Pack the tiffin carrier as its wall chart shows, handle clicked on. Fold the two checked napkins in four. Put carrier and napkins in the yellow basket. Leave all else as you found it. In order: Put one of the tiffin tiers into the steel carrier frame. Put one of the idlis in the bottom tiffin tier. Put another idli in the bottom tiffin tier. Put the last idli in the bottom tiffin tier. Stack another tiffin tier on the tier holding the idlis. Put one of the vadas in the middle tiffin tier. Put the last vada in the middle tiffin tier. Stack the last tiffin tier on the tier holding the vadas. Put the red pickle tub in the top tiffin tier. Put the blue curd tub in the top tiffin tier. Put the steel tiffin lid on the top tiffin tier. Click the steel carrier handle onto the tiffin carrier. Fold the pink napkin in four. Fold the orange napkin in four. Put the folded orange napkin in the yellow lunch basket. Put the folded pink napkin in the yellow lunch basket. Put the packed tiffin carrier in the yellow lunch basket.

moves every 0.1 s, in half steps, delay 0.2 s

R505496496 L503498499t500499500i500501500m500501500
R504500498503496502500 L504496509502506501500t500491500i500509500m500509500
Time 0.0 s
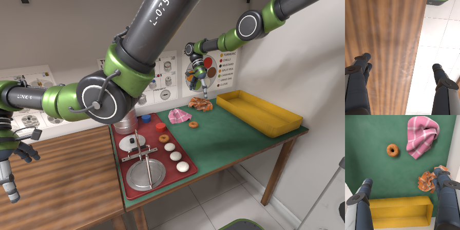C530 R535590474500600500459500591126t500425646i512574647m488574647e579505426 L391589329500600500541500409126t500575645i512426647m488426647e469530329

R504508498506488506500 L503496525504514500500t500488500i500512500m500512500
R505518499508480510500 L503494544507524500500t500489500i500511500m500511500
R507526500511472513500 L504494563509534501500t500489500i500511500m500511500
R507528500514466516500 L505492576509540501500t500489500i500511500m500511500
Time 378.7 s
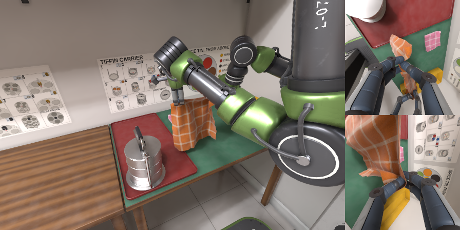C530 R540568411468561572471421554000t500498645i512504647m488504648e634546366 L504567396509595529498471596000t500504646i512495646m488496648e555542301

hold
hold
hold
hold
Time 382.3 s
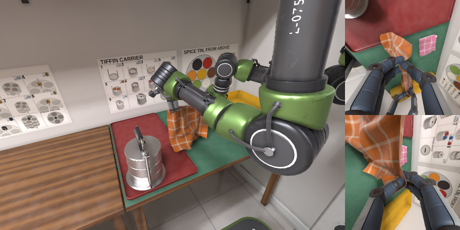C530 R534585427469564570467424555000t500498645i512504647m488504648e628545369 L499583411513592536488465593000t500504646i512495646m488496648e548544307

R495538539498498496500 L494538536
R494538536495498497500 L494538536
R495538539 L494538536
R493538538497500498500 L493540538
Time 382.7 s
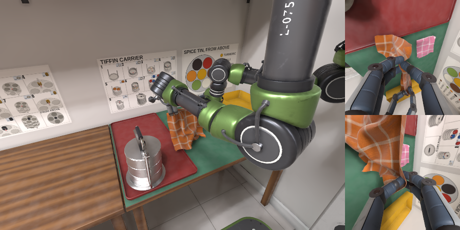C530 R533592433470566569464425556000t500498645i512504647m488504648e624544371 L498590417515591539486463592000t500504646i512495647m488496648e545545311

R495538539498500496500 L493540538
R493538538498498496500 L493538538
R495538539497498498500 L493536538
R494536541 L493536538
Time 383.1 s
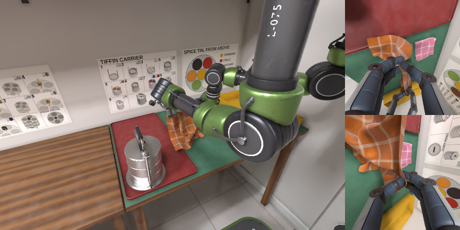C530 R532598440470568567463427558000t500498645i512504647m488504648e620543374 L497597424515591539486463592000t500504646i512495647m488496648e541545315

R494536541 L492536540
R494534541 L492536540
R494534541 L491534541
R493534542 L491532541
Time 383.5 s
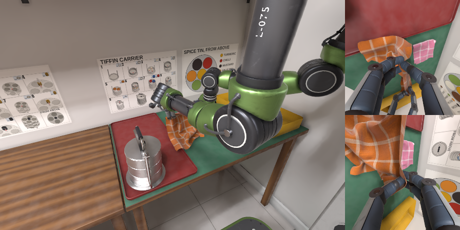C530 R530605447470569566462428558000t500498645i512504647m488504648e615542378 L495603431515591539486463592000t500504646i512495647m488496648e537546321

R492530544 L490530543
R488526547 L488526547
R487520548 L487520548
R486514550 L486516550
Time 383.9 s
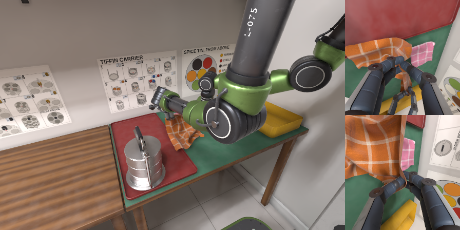C530 R528610454470569566462428558000t500498645i512504647m488504648e611540382 L493609438515591539486463592000t500504646i512495647m488496648e533545328

R486512550 L486512550
R486510550 L484510549
R487508541 L487506541
R493504531 L491504530
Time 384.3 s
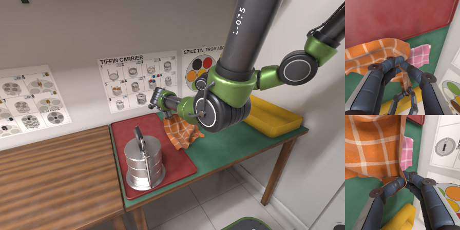C530 R526613462470569566462428558000t500498645i512504647m488504648e604536388 L491612447515591539486463592000t500504646i512495647m488496648e528544336

R497500517 L497500517
hold
hold
L501498498
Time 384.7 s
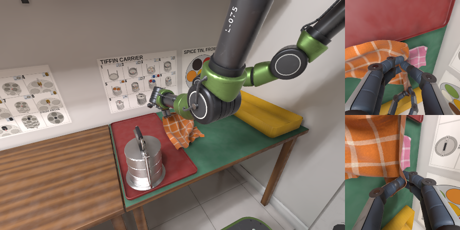C530 R524614468471569566462428558000t500498645i512504647m488504648e600533393 L489613452515591539486463592000t500504646i512495647m488496648e525542342

hold
hold
hold
hold
R507492488 L507490488
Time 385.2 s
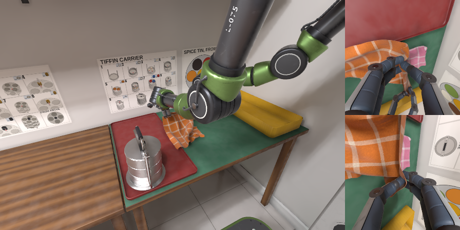C530 R524614468470569566462428558000t500498645i512504647m488504648e599532393 L489613452515591539486463592000t500504646i512495647m488496648e525542343

R513482475 L512480477
R520472463 L518470462
R524462454 L522462452
R527458448 L525458447
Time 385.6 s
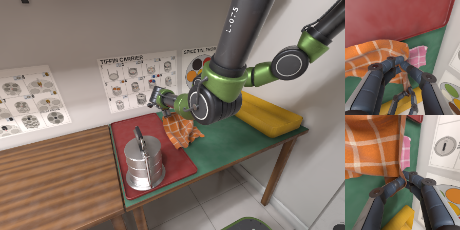C530 R524614466470569566462428558000t500498645i512504647m488504648e601534392 L489612451515591539486463592000t500504646i512495647m488496648e526543341

R528456447 L527454448
R527454448 L526452450
R525452452 L525450452
R525448455 L524448454
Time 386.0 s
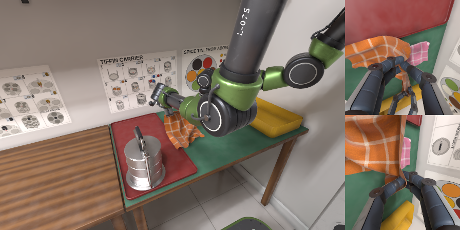C530 R528607458470569566462428558000t500498645i512504647m488504648e609539385 L493606443515591539486463592000t500504646i512495647m488496648e531545332

R524448456 L524448454
R525446455 L524446454
R523446455 L523446455
R523446455 L523446455
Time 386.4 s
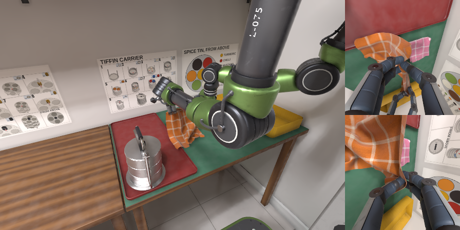C530 R532599451470569566462428558000t500498645i512504647m488504648e616542379 L497598435515591539486463592000t500504646i512495647m488496648e536546323

R523448455502500501500 L523446455
R525448455503502502500 L523446455498498499500
R525448455505502503500 L523446455498498496500
R525448455505502503500 L524446454496498495500
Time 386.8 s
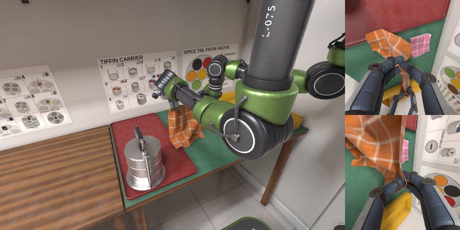C530 R535590443470569566462428558000t500498645i512504647m488504648e621543375 L500589428514591539486463592000t500504646i512495647m488496648e540546316

R525448455505500503500 L524448454
R526450453505500503500 L525448455497500498500
R527452451505500503500 L526452453497500498500
R529456449 L529454449
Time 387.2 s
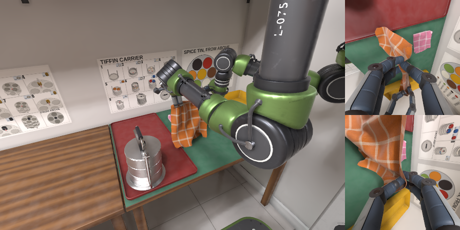C530 R539582436470567568464426557000t500498645i512504647m488504648e627545371 L504580420516591538484464592000t500504646i512495647m488496648e544545310

R529460449503502502500 L527458448
R526466457 L524466456
R520476468 L518474467
R511486481
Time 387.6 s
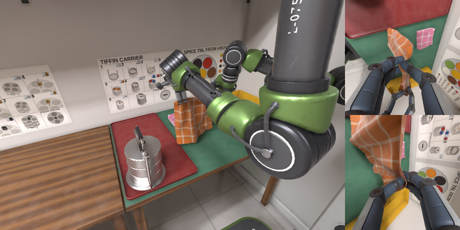C530 R543574428469565569465424555000t500498645i512504647m488504648e633545368 L508573412516591537484466592000t500504646i512495647m488496648e548544304

L506492490
hold
L501498498
hold
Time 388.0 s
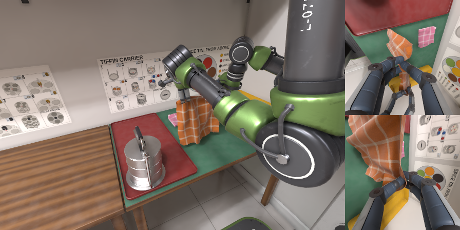C530 R546571424469564570466424555000t500498645i512504647m488504648e635546366 L511570408516592537484466593000t500504646i512495647m488496648e551543301

R504498498
hold
hold
hold
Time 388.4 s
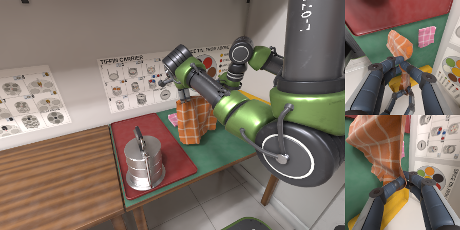C530 R546571424469564570466424555000t500498645i512504647m488504648e635546366 L511570408517592537484466593000t500504646i512495647m488496648e551543301

hold
hold
hold
hold
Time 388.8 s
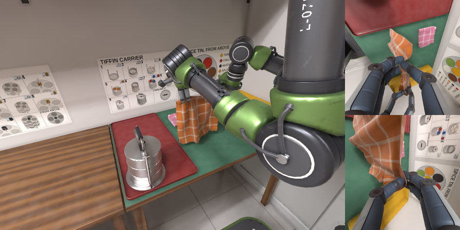C530 R546571424469564570466424555000t500498645i512504647m488504648e635546366 L511570408517592537484466593000t500504646i512495647m488496648e551543301

hold
hold
hold
hold
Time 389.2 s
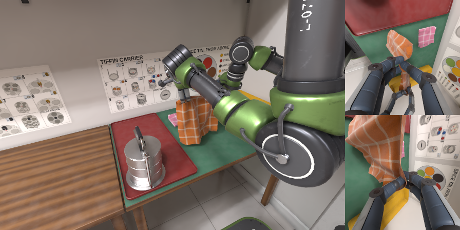C530 R546571424469564570466424555000t500498645i512504647m488504648e635546366 L511570408517592537484466593000t500504646i512495647m488496648e551543301

hold
hold
hold
hold
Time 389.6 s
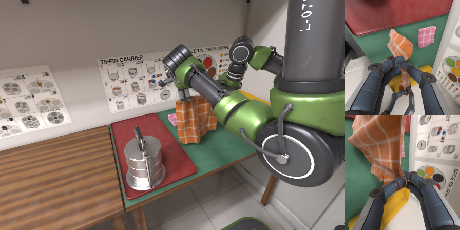C530 R546571424469564570466424555000t500498645i512504647m488504648e635546366 L511570408517592537484466593000t500504646i512495647m488496648e551543301

hold
hold
hold
hold
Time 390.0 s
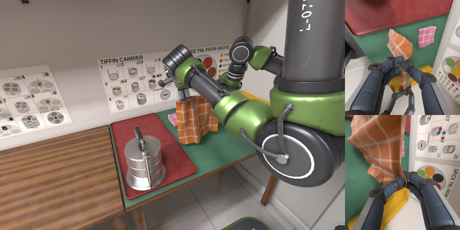C530 R546571424469564570466424555000t500498645i512504647m488504648e635546366 L511570408517592537484466593000t500504646i512495647m488496648e551543301

hold
hold
hold
hold
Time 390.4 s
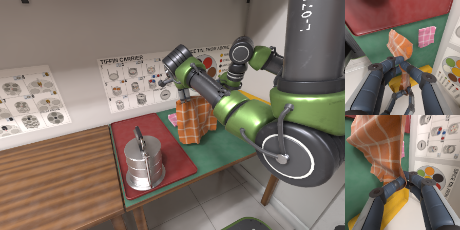C530 R546571424469564570466424555000t500498645i512504647m488504648e635546366 L511570408517592537484466593000t500504646i512495647m488496648e551543301

hold
hold
hold
hold
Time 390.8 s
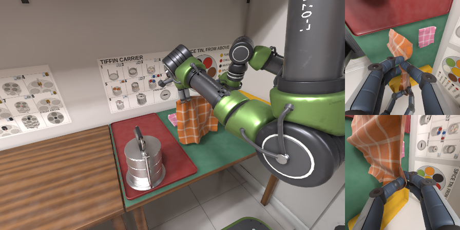C530 R546571424469564570466424555000t500498645i512504647m488504648e635546366 L511570408517592537484466593000t500504646i512495647m488496648e551543301

hold
hold
hold
R492498498 L492498498
R482498498 L482496498
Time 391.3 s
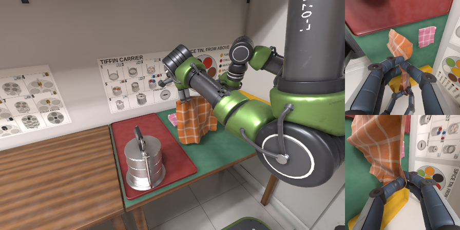C530 R546571424469564570466424555000t500498645i512504647m488504648e635546366 L511570408517592537484466593000t500504646i512495647m488496648e551543301

R475502503 L475500503
R470508510 L469508509
R472518518 L472518518
R478524524 L476526523
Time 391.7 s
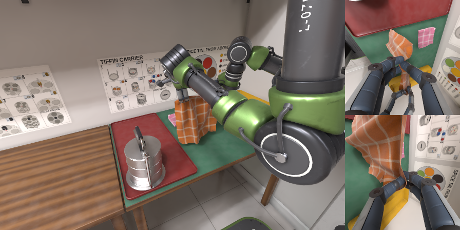C530 R544571424469564570466424555000t500498645i512504647m488504648e633545367 L508570408517591537484466593000t500504646i512495647m488496648e550543303

R482530526 L482530526
R485532528 L483532527
R485532528 L484532526502500501500
R483532527 L483534525
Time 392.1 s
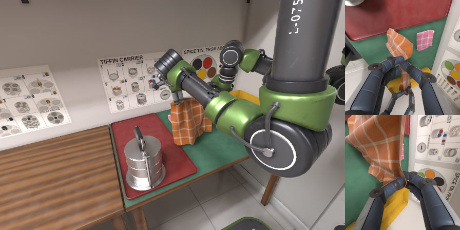C530 R539575427469564570466424555000t500498645i512504647m488504648e629545369 L504573412517591537484466593000t500504646i512495647m488496648e548544307

R483532525498498499500 L480534525503500502500
R481534524 L481534524503500502500
R480532525497500498500 L480532525502500504500
R481534524 L481532524502500504500
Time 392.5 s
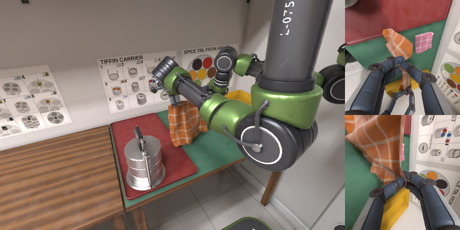C530 R536581432469565570466424555000t500498645i512504647m488504648e626545370 L501579417517591537484465592000t500504646i512495647m488496648e545545310

R483534525497500498500 L481532524502500504500
R483534525 L481534524
R483534527 L483534525
R483532527498498499500 L483534525502500501500
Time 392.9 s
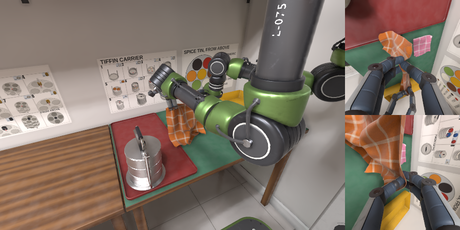C530 R532586436470566569465425556000t500498645i512504647m488504648e622544373 L497585421515591538485464592000t500504646i512495647m488496648e543545314

R484534526 L482532526
R484532526497498498500 L484534526
R484534526 L483534525
R484532526 L484534526
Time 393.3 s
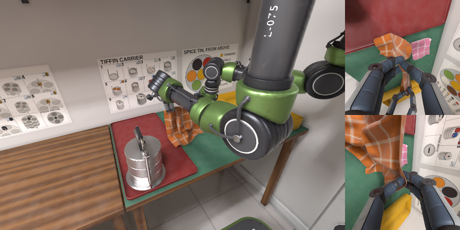C530 R529592441470567568464426557000t500498645i512504647m488504648e617543375 L494591425515591539485463592000t500504646i512495647m488496648e540546318

R484534526498498499500 L483532525
R484534526 L483532527500500500500
R485532528499500497500 L484532526
R485532528 L485532528
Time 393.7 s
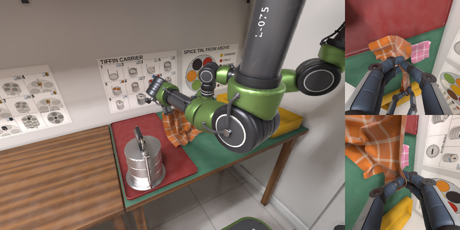C530 R526598445470568567463427558000t500498645i512504647m488504648e613541379 L491597430514591539485463592000t500504646i512495647m488496648e536546322

R486530531498500499500 L487532529
R487530529 L486532531
R488530530 L486530531
R487530532 L487530529
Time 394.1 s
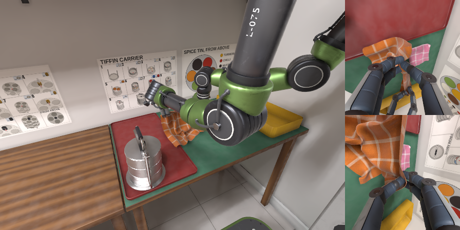C530 R523604450471569566462428558000t500498645i512504647m488504648e608539382 L488603435515591539485463592000t500504646i512495647m488496648e533545327

R487530532 L487528532
R486526534 L486526534
R485522536 L485520536
R486516538 L485516540
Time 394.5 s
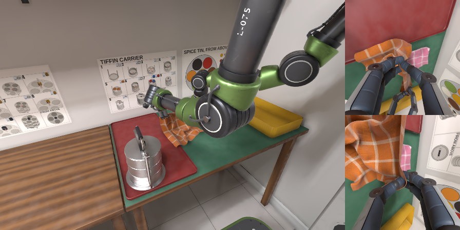C530 R521609456471569566462428559000t500498645i512504647m488504648e602536387 L486608440515591539485463592000t500504646i512495647m488496648e529544333

R487512541 L485514540
R487510541 L485512540
R489508533 L487508532
R493506524 L491506523
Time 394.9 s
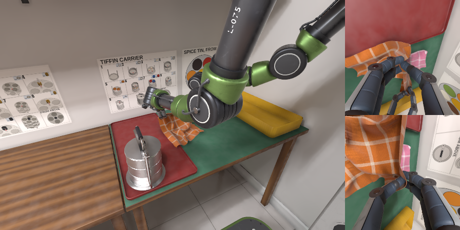C530 R518613462471569566462428558000t500498645i512504647m488504648e596531392 L483612447515591539486463592000t500504646i512495647m488496648e524543340

R497502512 L497502512
hold
hold
hold
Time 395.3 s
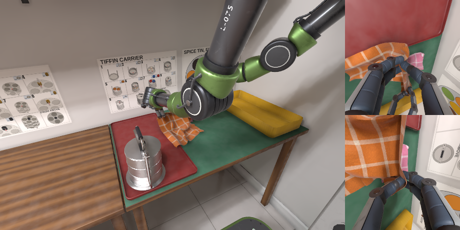C530 R516614467471569566462428559000t500498645i512504647m488504648e591526397 L481613452515591539485463592000t500504646i512495647m488496648e521541345

hold
R500498504502500504500 L502498501
R494496510503498507500 L502496501
R489494519504498512500 L503496502
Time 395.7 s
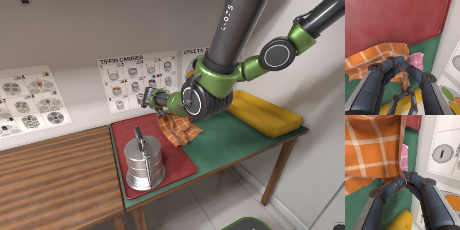C530 R516614467471569566462428558000t500498645i512504647m488504648e591526397 L481613452515591539485463592000t500504646i512495647m488496648e521541345

R484492523507498516500 L505494503
R483492525507498519500
R482492526506498520500 L505494503
R484494526506498520500 L506496501
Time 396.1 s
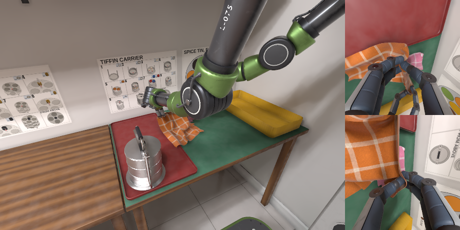C530 R514614470467566567466425557000t500498645i512504647m488504648e590525398 L481613452515591539485463592000t500504646i512495647m488496648e521541346

R486494522506498518500 L508496498
R494498506503498511500 L515496488
R505502489499496502500 L524498477
R515506472496496495500 L530498467
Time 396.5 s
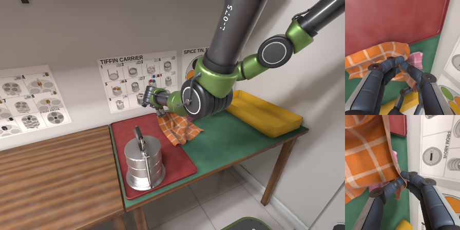C530 R510613474459560569474420554000t500498645i512504647m488504648e590524400 L481613453514591539485463592000t500504646i512495647m488496648e521541346

R520504463495494490500 L533496462501502503500
R525500459494494487500 L535494458
R526496457495494485500 L535492458500504504500
R527494456495494485500 L534492460501504505500
